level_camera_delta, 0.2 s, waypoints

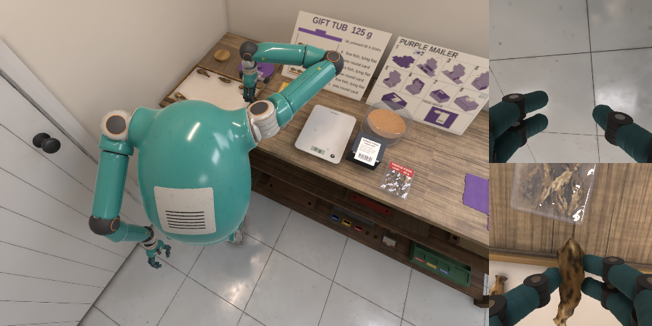R 9 821 832, 4 100 2, -34 3 -94, 14, tips 0 -15 145, 12 17 146, -12 16 147. L -455 1338 221, 10 95 -31, 64 17 75, 39, tips 0 29 146, 12 -28 146, -12 -28 146. Base. Camera 1678, -2 86 51, 100 3 0

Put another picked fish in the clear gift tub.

R564493492501511498486t500507497i500495499m500494497 L500500500500500500501t500500500i500500500m500500500 B500500500
